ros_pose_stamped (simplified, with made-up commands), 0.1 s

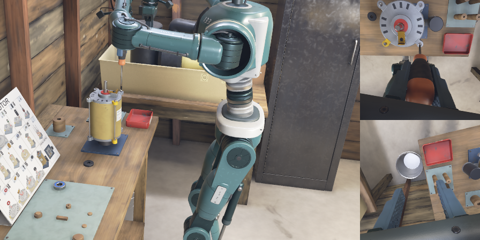R 375 -305 384, -1 -1 -100, -1 100 -1, 50. L 433 -47 376, 0 0 -100, -21 -98 0, 29. Base. Camera 67 1611 921, 7 -90 -43, -99 -11 7
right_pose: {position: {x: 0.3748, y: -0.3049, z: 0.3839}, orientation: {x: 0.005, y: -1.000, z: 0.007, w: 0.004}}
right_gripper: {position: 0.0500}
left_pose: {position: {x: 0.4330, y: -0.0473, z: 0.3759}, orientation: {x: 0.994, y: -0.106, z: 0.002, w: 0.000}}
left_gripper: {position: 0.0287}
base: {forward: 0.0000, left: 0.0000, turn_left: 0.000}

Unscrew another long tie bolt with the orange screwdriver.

right_pose: {position: {x: 0.3748, y: -0.3048, z: 0.3843}, orientation: {x: 0.005, y: -1.000, z: 0.007, w: 0.004}}
left_pose: {position: {x: 0.4330, y: -0.0473, z: 0.3688}, orientation: {x: 0.989, y: -0.149, z: 0.002, w: 0.000}}
left_gripper: {position: 0.0007}
base: {forward: 0.0000, left: 0.0001, turn_left: 0.000}
